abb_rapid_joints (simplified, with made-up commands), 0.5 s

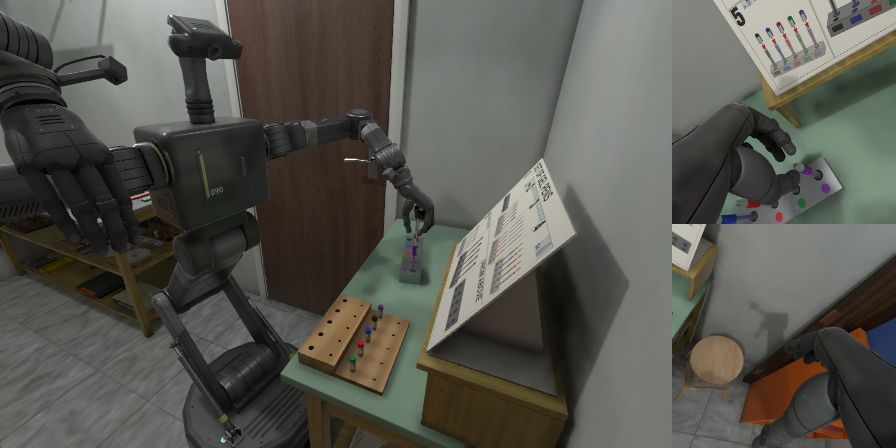R joints 110 80 -63 118 -89 98 -143, 368 -361 437, 0 0 -100, 100 0 0, 96, tips 15 -12 123, 21 106 124, 4 106 125, -13 107 122, -28 104 102. L joints 108 72 -116 115 61 -59 72, 469 337 178, -4 -12 -99, -96 -28 7, 16, tips 15 -31 124, 23 -62 125, 6 -63 126, -10 -40 66, -22 -39 60. Torso joints 295. Base. Camera 797 -464 589, -56 72 -42, 79 61 -2
T_ROB_R: MoveAbsJ [109.9,79.6,-63.5,117.6,-89.4,98.3,-142.7], v10, fine, tool0;
T_ROB_R: g_MoveTo 96.0;
T_ROB_R: Set_thumb [14.9,-12.1,123.1];
T_ROB_R: Set_index [21.1,105.7,124.2];
T_ROB_R: Set_middle [3.9,106.3,125.3];
T_ROB_R: Set_ring [-12.5,106.7,121.6];
T_ROB_R: Set_little [-28.2,104.4,102.2];
T_ROB_L: MoveAbsJ [108.1,71.5,-115.9,114.8,60.5,-58.8,72.1], v10, fine, tool0;
T_ROB_L: g_MoveTo 16.0;
T_ROB_L: Set_thumb [15.0,-31.4,124.3];
T_ROB_L: Set_index [23.4,-62.2,125.5];
T_ROB_L: Set_middle [6.2,-62.7,125.6];
T_ROB_L: Set_ring [-9.9,-40.3,65.7];
T_ROB_L: Set_little [-21.6,-38.8,59.6];
Set_torso [295.4];
Set_base [0.0,0.0,0.0];

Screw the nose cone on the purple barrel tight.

T_ROB_L: MoveAbsJ [106.2,58.5,-110.3,101.1,82.2,-84.8,121.2], v150, fine, tool0;
T_ROB_L: g_MoveTo 16.2;
T_ROB_L: Set_thumb [15.1,-32.1,124.4];
T_ROB_L: Set_ring [-10.0,-40.2,65.7];
T_ROB_L: Set_little [-21.3,-38.7,59.9];
Set_base [-0.1,-0.1,0.0];
